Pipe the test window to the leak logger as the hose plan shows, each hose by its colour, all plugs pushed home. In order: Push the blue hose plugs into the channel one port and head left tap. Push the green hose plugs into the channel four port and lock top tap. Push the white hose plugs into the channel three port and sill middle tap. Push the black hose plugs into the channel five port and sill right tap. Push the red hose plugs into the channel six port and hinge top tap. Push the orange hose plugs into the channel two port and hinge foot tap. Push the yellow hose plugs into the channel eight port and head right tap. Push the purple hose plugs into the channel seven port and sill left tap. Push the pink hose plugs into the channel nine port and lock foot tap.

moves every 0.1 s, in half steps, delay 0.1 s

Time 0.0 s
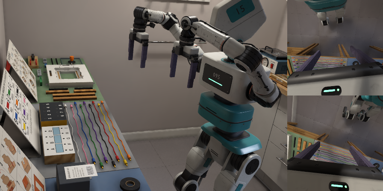C523 R504638675500600500549500413128e547588735 L556632602500600500549500413128e609584552

hold
B500500497
B500500489
B500500477
R500500502 B500500465
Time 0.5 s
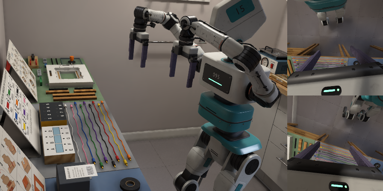C523 R505638678500600500547500412128e548588736 L555632603500600500547500412128e608584553

R500500504 B500500455
L498500502 B500500446
B500500439
L500500502 B500500432
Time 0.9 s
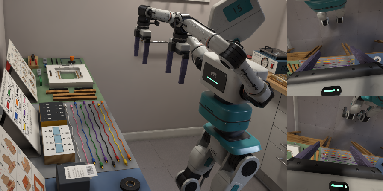C523 R511638697500600500534500406128e561588747 L549632616500600500534500406128e595584557

B500500427
R502500502 B500500424
B500500423
B500500424
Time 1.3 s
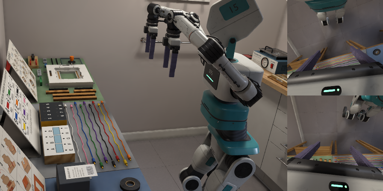C523 R525638724500600500512500401128e584588761 L544632637500600500511500401128e576584569

B500500426
B500500429
B500500435
B500500442
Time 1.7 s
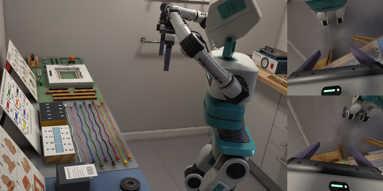C523 R545638747500600500489500401128e611588770 L543632658500600500489500401128e559584585

R498500498 B500500450
B500500460
B500500471
L500500498 B500500482
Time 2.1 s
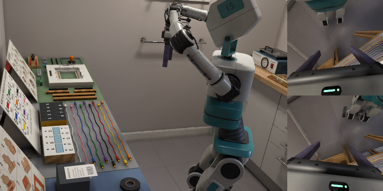C523 R559638759500600500475500403128e630588773 L545632671500600500475500403128e550584597

R498500498
L498500498 B506500506
L498500498 B516500519
B527501532
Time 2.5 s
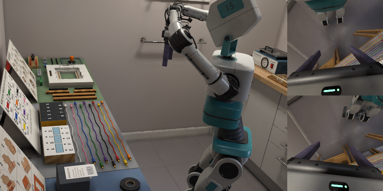C523 R559638760499600500474500403128e632588773 L545632671500600500474500403128e548584600

R492502499 B537502545
L496502498 B546502555
L498500496 B553503563
B557503569
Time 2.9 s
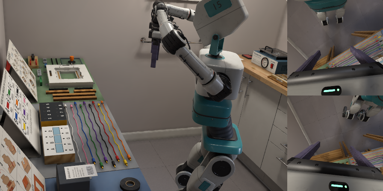C523 R526638751500600500489500401128e601587774 L525632661500600500489500401128e540584592

B560504573
R500500498 B561504574
B560504572
B556504568
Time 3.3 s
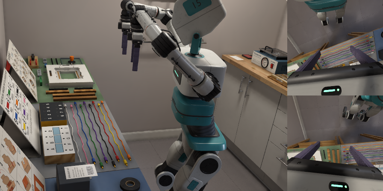C523 R479638728500600500511500401128e548587768 L498632640500600500511500401128e529584576

L502500500 B550504561
B542503552
B534501542
B524500530
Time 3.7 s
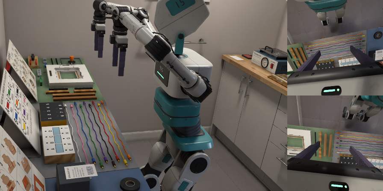C523 R447638702500600500529500404128e505587753 L481632619500600500529500404128e523584561

R502500504 B513500516
R505498506 L502498504
hold
hold
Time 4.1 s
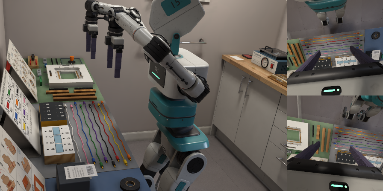C523 R440638696500600500533500405128e493588747 L478632614500600500533500405128e522584556

hold
hold
hold
hold
hold
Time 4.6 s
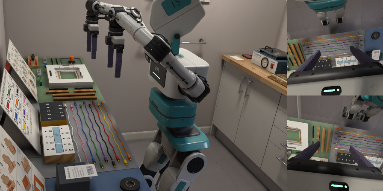C523 R441638696500600500533500405128e493588747 L478632615500600500532500405128e522584557

R500500502500502500500
R501502506498506500500
R503504512498510500500
R505506516496514498500e513504513
R506508520496518498500e516504517
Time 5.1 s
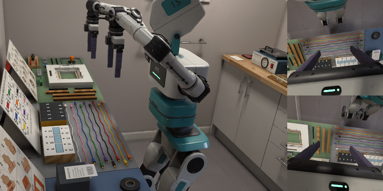C523 R441639698500600499527499404128e494588749 L478632615500600500533500405128e522584557

R506510524494520499500e518508523
R508514525492524499500e520512526
R512516525492530497500e523516528
R514520527492532495500e523520528
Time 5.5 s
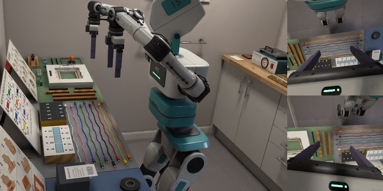C523 R443641703501600493510493401128e498590754 L478632615500600500533500405128e522584557

R516524525487534493500e525526532
R518528521485536491500e525530534
R519532516485538489500e525534534
R523538510483538487500e523540532
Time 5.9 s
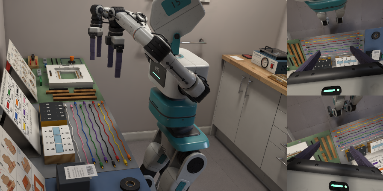C523 R446647708503598483483484403128e504596761 L478632615500600500532500405128e522584557

R524540502482538483500e523544532
R522540494481538484500e519550530
R515538487481538486500e515556529
R502532482481536488500
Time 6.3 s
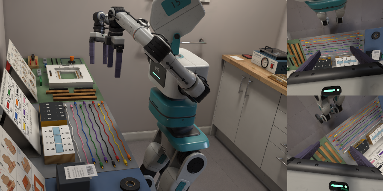C523 R451656708507594467453474416128e509606768 L478632615500600500532500405128e522584557

R486522479481534494500
R474514476482532500500e497564514
R463508469482532502500e487572509
R458504459480530502500e476568502
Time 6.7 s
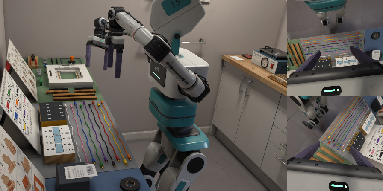C523 R447660703500588452432465436128e509620773 L478632615500600500533500405128e522584557

R456498452480526502500e473562494
R455490440480524502500e465558491
R458486429480522500500e456552482 Le500498498
R465484423482518500500e450542474
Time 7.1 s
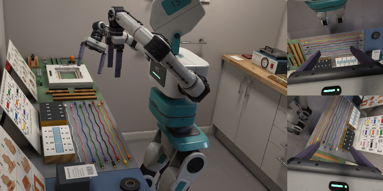C523 R438659691489580441421456457128e503634771 L478632615500600500532500405128e522584557

R479494420490510495500e445534469
R497518424501500488500e438522461
R514540435513492485500e436514453
R527552445523488484500e440504453
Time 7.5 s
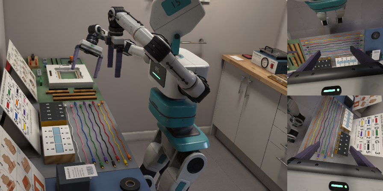C523 R435661674491578439417460462128e490642764 L478632615500600500533500405128e522584557

R530556455529486485500e441494449
R529550465535486489500e443484447
R526544474540486495500e445474443
R519536484542488498500e449466440
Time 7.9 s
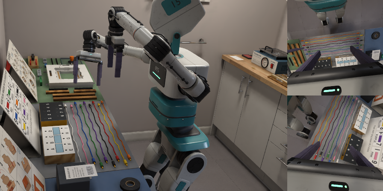C523 R441672665505591459418480446128e477641752 L478632615500600500532500405128e522584557

R512526497545492504500e455456444
R505518508547494508500e463446443 Le500504500
R499510516547496512500e469444442
R494502519543500512500e477440446
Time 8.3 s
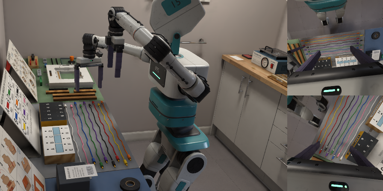C523 R443678665503600493422498437128e467632739 L478632615500600500533500405128e522584557

R494498521539502513500e486438453
R494496523535506513500e492440459
R496494524531508513500e499442464
R494492525527508514500e503444468
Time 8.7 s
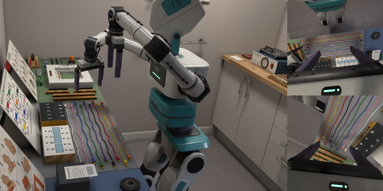C523 R442677670493597522420508441128e463618729 L478632615500600500532500405128e522584557

R490490529525510514500e507444469
R489486533525512514500e510448471
R487482535523512516500e510454473
R487478535521512516500e512456477
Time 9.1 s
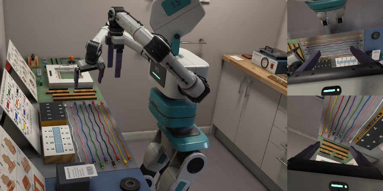C523 R440675676485590542414510449128e465606722 L478632615500600500533500405128e522584557

R487476535519512514500e514458479
R487476535519512514500e516460481
R489476533517512515500e517464482
R491476531513512513500e515470487
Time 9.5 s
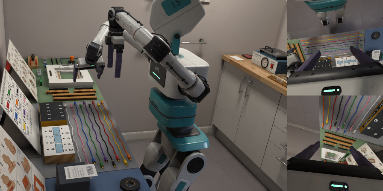C523 R437669684480580556409506459128e468597717 L478632615500600500533500405128e521584557

R492478529511510511500e513474489
R492480525511508509500e511478489
R494484521509506507500e511482489
R495488514507506507500e509486493
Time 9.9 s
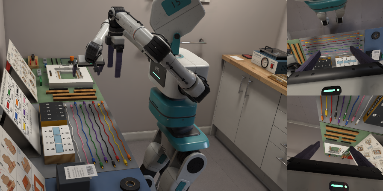C523 R435665690478573564406502466128e471591715 L478632615500600500532500405128e522584557

R497490510505504506500e505490494
R499494506
hold
hold
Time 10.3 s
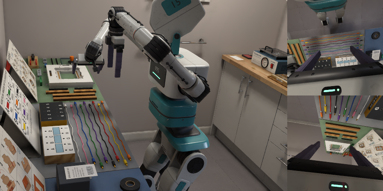C523 R435663692478571567405500468128e472589714 L478632615500600500532500405128e522584557

hold
R500500500 L498500500
L492502499500504504500
L482504498501508508500
L474502496499510514500e508496495
L463502495498514518500e512492495
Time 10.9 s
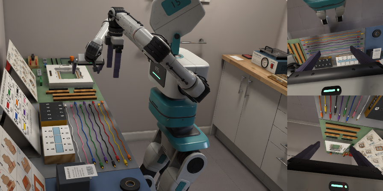C523 R435663692478571567405500468128e472589714 L476632614497600500530501405128e521585556

L455502494498520522500e511494491
L445500491496524526500e513496489
L439496487495528531500e515494487
L433492486491532535500e515494485
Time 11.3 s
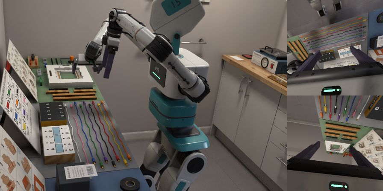C523 R434663692478571567405500468128e472589714 L466633613481598500515503401128e524583555

L427484486487536539500e517494484
L422476485482542542500e519494482
L420468485476548544500e521494482
L423460489470552547500e522494480
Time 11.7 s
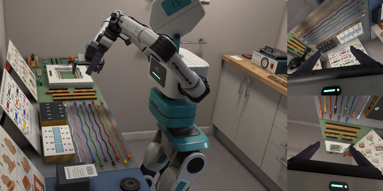C523 R434663692478571567405500468128e472589714 L450629610454589500487493401128e527582551

L427450492464556551500e524496478
L436442498456560552500e526496478
L446438507448562553500e528496477
L457434518441564555500e528496477
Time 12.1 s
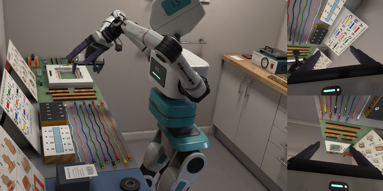C523 R435663692478571567405500468128e472589714 L434619608425567504457457421128e532581547

L474436528433568558500e530498475
L492438543427570561500e532498475
L509444557423572563500e530500477
L531456574419572565500e526502480
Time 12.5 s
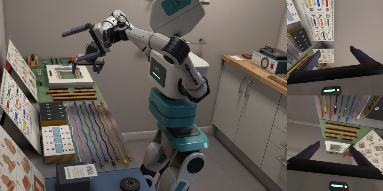C523 R434663692478571567405500468128e472589714 L428605614409536522460411479128e539580542

L549476584421572565500e521502482
L566498591427574561500e515502487
L578522592433574556500e507502491
L586546587440574547500
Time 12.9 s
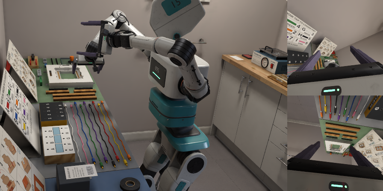C523 R435663692478571567405500468128e472589714 L438599632419517557513412545128e544580539

L591572574443572537500
L593596556444570525500
L591618534445568515500e479498518
L585632507444564505500e472504519
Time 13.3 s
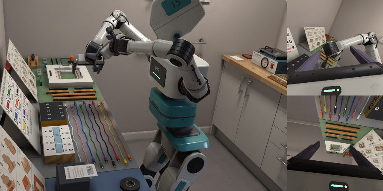C523 R434663692478571567405500468128e472589714 L458614648452529583564447556128e542580540

L576642475442556497500e468504521
L567642444437550491500e468500525
L559638417433544488500e468502527
L547626394431540486500e468504527
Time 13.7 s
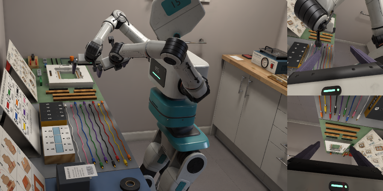C523 R434663692478571567405500468128e472589714 L475645643489565575586469540128e536581544

L535610374431534486500e470504527
L524588361431528488500e472502527
L515566354431522488500e474502526
L505544355433516488500e476504526
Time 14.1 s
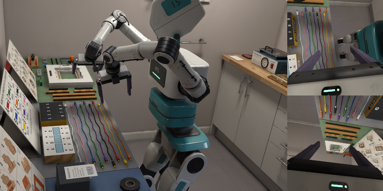C523 R434663692478571567405500468128e472589714 L483669617512594533593478530128e530582548

L500524359435512490500e476506524
L495506368437510493500e480504522
L492490380441508495500e482502522
L491480392447506495500e484504521
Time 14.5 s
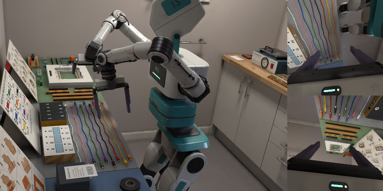C523 R434663692478571567405500468128e472589714 L484675586520597484594485530128e525584553

L488472407451502496500e484504519
L489468423458502498500e485504515
L491468439464502499500e489504513
L492472451468500501500e491504511
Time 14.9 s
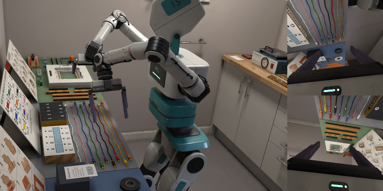C523 R434663692478571567405500468128e472589714 L481670565523584450595493531128e521585556

L493474460474500500500e493502511
L496480472482500500500e495502506
L497486484488500501500
L497494492
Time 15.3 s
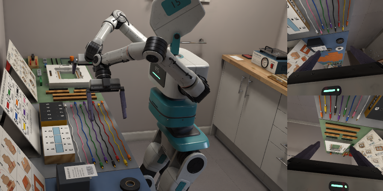C523 R434663692478571567405500468128e472589714 L480664556523572435595499532128e520585558

L500498498
hold
hold
R488518495500500500460 L488518497500500500460
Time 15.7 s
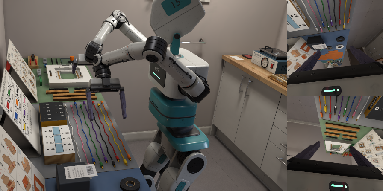C523 R434663692478571567405500468128e472589714 L480663555522571433595500532128e520585558

R473538492500500500460 L473538492500500500460
R461558487502500500460 L461558487500500498460
R457572486 L457572486
R459588488 L459590486
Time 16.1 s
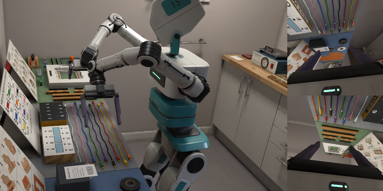C523 R428672690478570568405501469122e469593710 L474672553523571433595499532124e515591559

R463598489498498500460 L465600489500502502460
R473598490498498500460 L473596492500502502460
R483588493500500502460e475566486 L482588496500500500460e471570494
R492572497500500502470 L490572497500500500468e479564492
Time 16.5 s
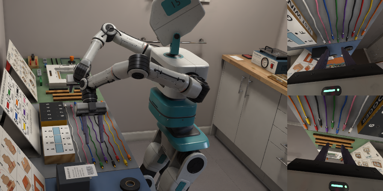C523 R421693688478570568405501468039e462606702 L467693551523570433595499532041e506605561

R496556498 L496556498e489546491
R498528498 L498530500
R500508500
hold
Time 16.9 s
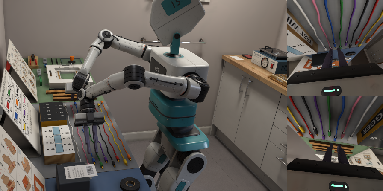C523 R420703688478570568405500469020e459615700 L466703550523570433595499532020e503616560

hold
hold
hold
R504518500498500500500e497516506 L503516494500502502500
R508534497e493536511 L507532489e502522480
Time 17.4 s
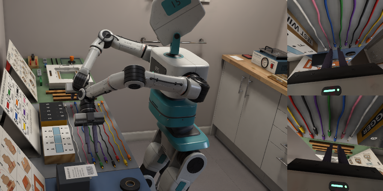C523 R420703688478570568405500468020e459615701 L466703550523570433595499532020e503615560

R506540499 L507540491e500536480
R502536500 L502536496e499530490
R500522500 L500522500e498518498
hold
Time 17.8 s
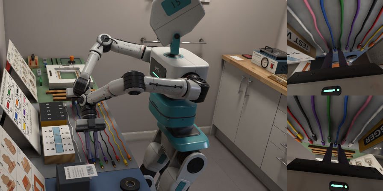C523 R421711687478571567405500469020e457621701 L467711549522571433595500531020e503621557

hold
hold
R500502500 L500502500502500500500
R500498500 L500500500
R500500500
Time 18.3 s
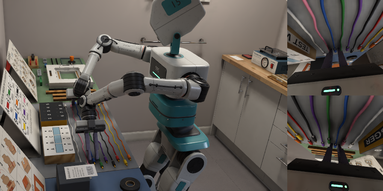C523 R421711687478571567405500469020e457622701 L467711548522571433595500531020e502622557

L500502498
R500502500500500500480 L500502500500500500480
hold
hold
hold
